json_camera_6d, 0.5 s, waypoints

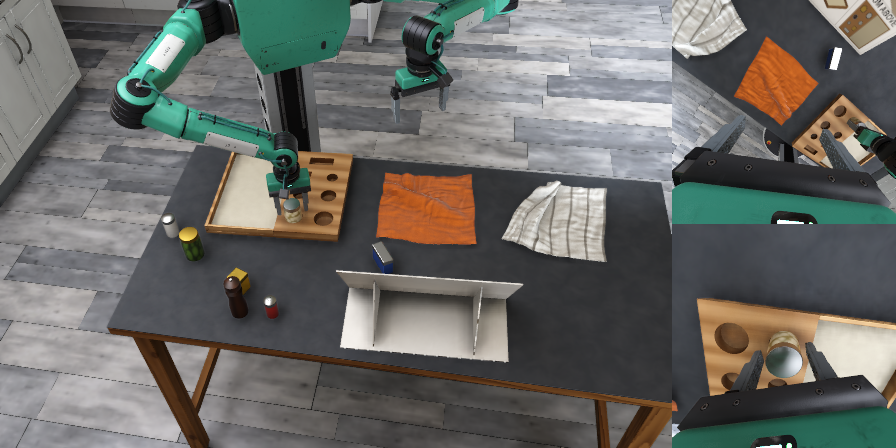R -120 -44 1810, 5 67 74, -98 16 -7, 62. L 202 -273 1601, 6 67 74, -94 29 -18, 110. Base. Camera 1363, -6 -67 -74
{"right": {"position": [-0.120, -0.044, 1.810], "rotation": [0.165, 0.721, -0.673, -0.985, 0.158, -0.072], "gripper": 0.062}, "left": {"position": [0.202, -0.273, 1.601], "rotation": [0.334, 0.683, -0.649, -0.941, 0.286, -0.183], "gripper": 0.110}, "base": [0.000, 0.000, 0.000]}

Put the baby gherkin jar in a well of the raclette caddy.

{"right": {"position": [-0.135, -0.072, 1.779], "rotation": [0.166, 0.721, -0.672, -0.985, 0.159, -0.073], "gripper": 0.075}, "left": {"position": [0.203, -0.273, 1.601], "rotation": [0.334, 0.683, -0.650, -0.941, 0.286, -0.183], "gripper": 0.110}, "base": [0.000, 0.000, 0.000]}
